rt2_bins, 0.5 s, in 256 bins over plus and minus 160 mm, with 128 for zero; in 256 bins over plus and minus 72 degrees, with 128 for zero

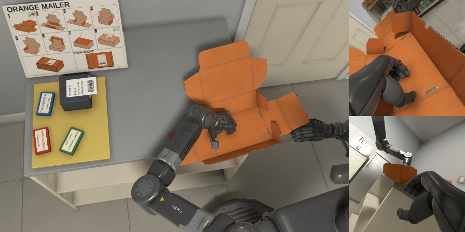R 337 -228 778, 20 81 -55, 13 53 84, 44, tips 15 17 124, 21 76 125, 4 76 125, -13 76 122, -28 79 109. L 429 62 817, 1 1 -100, -1 100 1, 39, tips 15 -20 124, 21 -74 125, 4 -74 125, -13 -77 122, -27 -79 109. Base. Camera 24 412 2048, 39 -15 -91, -30 -95 2

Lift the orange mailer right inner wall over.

0 161 130 181 118 131 143 139 128 128 128 128 128 128 128 128 128 128 128 127 128 128 128 128 128 128 128 128 128 144 128 128 128 128 128 128 128 128 128 128 128 128 128 128 128 128 128 128
